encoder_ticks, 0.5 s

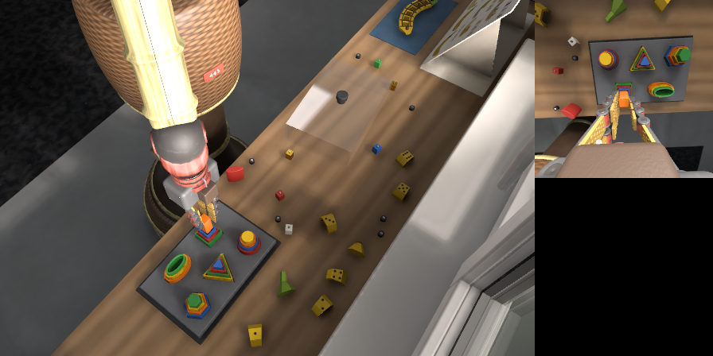R joints 30 30 40 93 -2 18 -38, 465 -249 877, -1 -1 -100, 17 -99 0, 19. Torso joints 372. Base. Camera 859 -409 1684, -39 34 -85, 68 74 -2
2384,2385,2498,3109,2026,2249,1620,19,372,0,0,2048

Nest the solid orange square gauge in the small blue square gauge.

2384,2430,2511,3079,2022,2221,1624,0,372,0,0,2048
